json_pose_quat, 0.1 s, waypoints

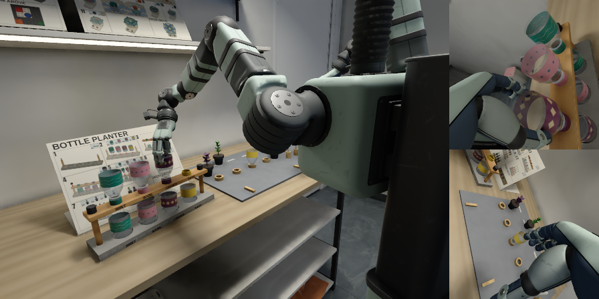R 388 -236 1133, 1 0 -100, 64 76 1, 81, tips 13 -10 103, 18 89 104, 3 90 105, -11 90 102. L 430 377 1002, 0 0 -100, 90 -44 0, 53, tips 13 -6 104, 20 -71 106, 5 -72 105, -8 -34 55. Base. Camera -284 471 1218, 88 -38 -28, -41 -91 -5
{"right": {"position": [0.388, -0.236, 1.133], "rotation": [0.003, 0.343, 0.939, 0.002], "gripper": 0.081, "thumb": [0.013, -0.010, 0.103], "index": [0.018, 0.089, 0.104], "middle": [0.003, 0.090, 0.105], "ring": [-0.011, 0.090, 0.102]}, "left": {"position": [0.430, 0.377, 1.002], "rotation": [0.001, -0.850, -0.527, -0.001], "gripper": 0.053, "thumb": [0.013, -0.006, 0.104], "index": [0.020, -0.071, 0.106], "middle": [0.005, -0.072, 0.105], "ring": [-0.008, -0.034, 0.055]}, "base": [0.000, 0.000, 0.000]}

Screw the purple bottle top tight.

{"right": {"position": [0.389, -0.235, 1.133]}, "left": {"position": [0.430, 0.377, 1.001], "rotation": [0.001, -0.981, -0.196, 0.001], "gripper": 0.034, "thumb": [0.013, -0.023, 0.103], "index": [0.019, -0.064, 0.106], "middle": [0.005, -0.064, 0.104], "ring": [-0.008, -0.034, 0.053]}}
